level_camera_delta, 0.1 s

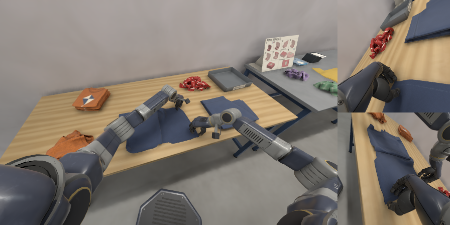R 164 588 352, 0 100 0, -87 1 49, 23, tips 15 28 124, 21 66 125, 4 66 125, -13 66 122, -27 68 109. L 70 588 564, 0 100 0, -50 0 -87, 22, tips 15 -28 124, 21 -66 126, 4 -66 126, -13 -66 121, -28 -68 109. Base. Head 9 49. Camera 1430, 0 75 66, 100 0 0

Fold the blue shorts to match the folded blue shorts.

R499499501500500500501t500500500i499500500m500500500r500500500l500500500 L500500500500500500499t500500500i500500500m501500500r500500500l500500500 B500500500
